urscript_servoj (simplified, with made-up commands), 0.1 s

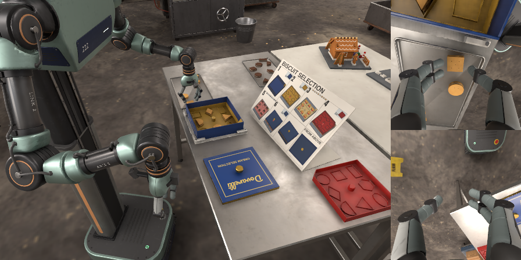R joints -1 27 113 29 -110 -79, 402 -340 185, 0 0 -100, 0 100 0, 50, tips 0 -34 145, 12 33 146, -12 33 146. L joints -18 31 100 30 -80 39, 321 392 43, 0 0 -100, -83 -56 0, 45, tips 0 31 145, 12 -30 146, -12 -30 147. Torso joints 936. Base. Camera 584 -742 822, -16 74 -65, 98 18 -4
right: servoj([-0.0090, 0.4668, 1.9655, 0.4975, -1.9133, -1.3857])
right: rq_move(155)
right: set_thumb([0.000, -0.034, 0.145])
right: set_index([0.012, 0.033, 0.146])
right: set_middle([-0.012, 0.033, 0.146])
left: servoj([-0.3135, 0.5450, 1.7394, 0.5232, -1.4046, 0.6810])
left: rq_move(165)
left: set_thumb([0.000, 0.031, 0.145])
left: set_index([0.012, -0.030, 0.146])
left: set_middle([-0.012, -0.030, 0.147])
set_torso([0.936])
set_base([0.000, 0.000, 0.0000])

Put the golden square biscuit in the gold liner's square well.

left: servoj([-0.2991, 0.5149, 1.6879, 0.4978, -1.3750, 0.6514])
left: set_thumb([0.000, 0.031, 0.146])
left: set_index([0.012, -0.030, 0.147])
set_base([0.000, 0.000, -0.0001])
